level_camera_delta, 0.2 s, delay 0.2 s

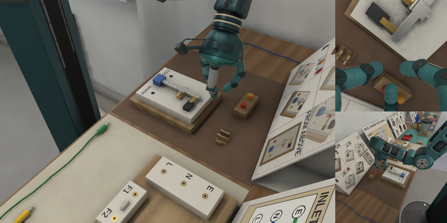R 105 499 569, -1 100 1, 44 0 90, 26, tips 0 -21 152, 19 11 152, -19 11 152. Base. Camera 586, -3 71 70, 100 4 0

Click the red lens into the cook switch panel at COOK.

R564516495499489499501t500500500i501500500m499500500 B500500500
